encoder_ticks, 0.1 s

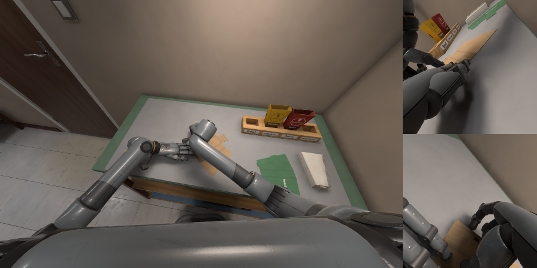R joints 18 12 -46 98 -1 -72 40, 534 9 20, -2 -1 -100, 97 25 -2, 30, tips 17 15 108, 27 81 110, 6 43 75, -13 40 67. L joints 1 36 -26 111 70 -60 -54, 442 110 -22, 5 -19 -98, -20 96 -20, 29, tips 58 -103 74, 33 -143 96, 6 -153 101, -22 -144 97. Torso joints 666. Base. Camera 123 -2 631, 59 -3 -81, -4 -100 0
2249,2190,1528,3162,2041,1231,2499,30,17,15,108,27,81,110,6,43,75,-13,40,67,2063,2463,1750,3308,2842,1366,1433,29,58,-103,74,33,-143,96,6,-153,101,-22,-144,97,666,0,0,2048

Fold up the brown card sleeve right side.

2240,2197,1532,3200,2045,1202,2491,15,18,15,109,26,71,107,6,43,75,-13,40,67,2072,2463,1734,3303,2811,1355,1461,14,57,-103,74,34,-143,96,6,-137,115,-21,-144,97,665,0,0,2048
